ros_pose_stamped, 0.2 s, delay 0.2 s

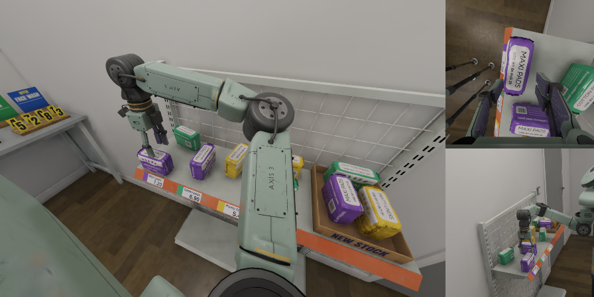R 466 453 120, 0 0 -100, 95 30 0, 61. Base. Camera 229 43 458, 66 38 -65, 50 -87 0
pose: {position: {x: 0.4661, y: 0.4531, z: 0.1195}, orientation: {x: -0.590, y: -0.807, z: 0.000, w: 0.000}}
gripper: {position: 0.0612}
base: {forward: 0.0000, left: 0.0000, turn_left: 0.000}

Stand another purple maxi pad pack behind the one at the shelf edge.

pose: {position: {x: 0.5143, y: 0.3674, z: 0.1210}, orientation: {x: -0.210, y: -0.978, z: -0.002, w: 0.002}}
gripper: {position: 0.0728}
